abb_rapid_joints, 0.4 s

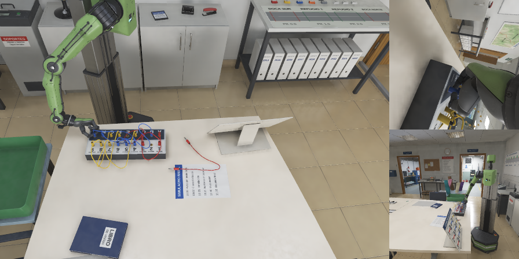R joints -50 34 51 65 -54, 66 -450 74, 80 -38 -47, 36 92 -12, 2, tips 17 34 106, 18 57 108, 6 45 63, -10 44 56. Torso joints 852. Base. Camera 778 -1249 1358, -12 62 -77, 96 28 8
MoveAbsJ [-49.9,34.5,51.4,65.3,-54.2], vmax, fine, tool0;
g_MoveTo 1.7;
Set_thumb [17.2,34.3,105.5];
Set_index [18.4,56.9,108.0];
Set_middle [6.3,45.1,62.8];
Set_ring [-10.0,43.8,55.7];
Set_torso [851.6];
Set_base [0.0,0.0,0.0];

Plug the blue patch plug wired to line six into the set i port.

MoveAbsJ [-48.2,33.5,49.0,65.4,-54.1], vmax, fine, tool0;
g_MoveTo 0.0;
Set_thumb [20.5,54.7,94.0];
Set_index [22.4,36.9,93.9];
Set_middle [6.3,45.2,62.3];
Set_ring [-10.0,43.7,55.8];
Set_torso [850.7];
